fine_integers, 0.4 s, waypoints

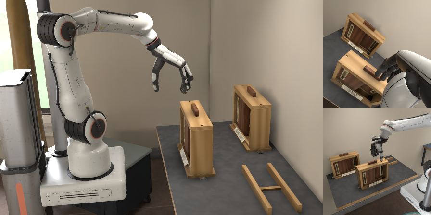R 396 274 354, -8 -1 -100, 100 4 -8, 90, tips 22 11 176, 30 122 178, 6 122 178, -18 123 173, -39 126 155. Base. Camera 198 -1357 880, 9 93 -35, 99 -11 -3
39590,27356,35374,-21389,-22246,916,8991,2164,1105,17646,2975,12217,17808,578,12234,17790,-1788,12267,17252,-3948,12585,15539,0,0,0

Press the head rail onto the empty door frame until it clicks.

37338,27321,35891,-21271,-22201,1181,8984,2173,1117,17648,2972,12241,17808,582,12297,17782,-1786,12290,17253,-3935,12743,15451,5,4,-1
